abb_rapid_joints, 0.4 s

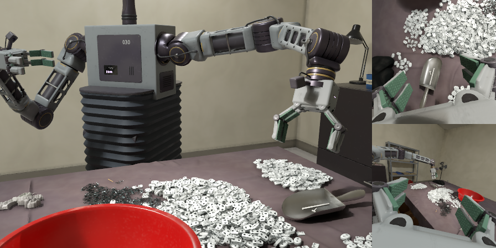R joints 27 19 -10 116 -79 77 -34, 500 -29 320, 0 100 -7, 99 0 -12, 112. L joints -23 100 11 63 -60 67 -46, 532 776 156, 37 -11 -92, -29 -96 0, 112. Torso joints 230. Camera 1315 835 383, -89 -39 -23, -41 91 0
T_ROB_R: MoveAbsJ [26.5,19.2,-9.5,115.6,-78.7,76.7,-34.2], vmax, fine, tool0;
T_ROB_R: g_MoveTo 111.9;
T_ROB_L: MoveAbsJ [-22.7,100.1,11.5,62.5,-60.2,67.4,-45.8], vmax, fine, tool0;
T_ROB_L: g_MoveTo 111.5;
Set_torso [230.1];

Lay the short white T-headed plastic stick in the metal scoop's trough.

T_ROB_L: MoveAbsJ [-20.4,99.2,10.7,63.4,-61.8,68.1,-45.0], vmax, fine, tool0;
